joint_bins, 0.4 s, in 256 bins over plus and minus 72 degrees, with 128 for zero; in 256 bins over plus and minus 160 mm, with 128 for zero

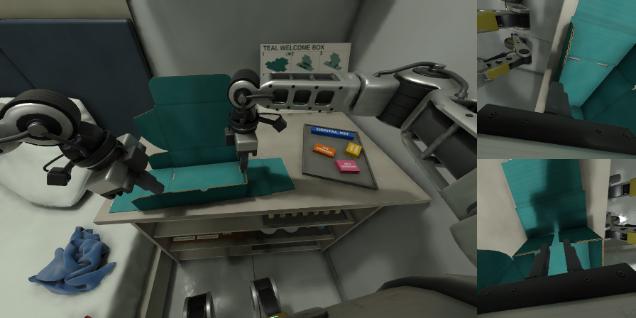R joints 90 31 -91 102 -91 89 -16, 428 -91 78, 1 0 -100, -100 5 -1, 26. L joints 99 56 -98 125 -81 67 -26, 358 127 106, 3 -34 -94, 100 -5 5, 0. Torso joints 341. Base. Head -11 46. Camera 117 -16 415, 68 -14 -72, -20 -98 0

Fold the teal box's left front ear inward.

128 128 128 128 128 128 128 64 126 140 117 133 113 130 123 1 128 128 128 128 128 128
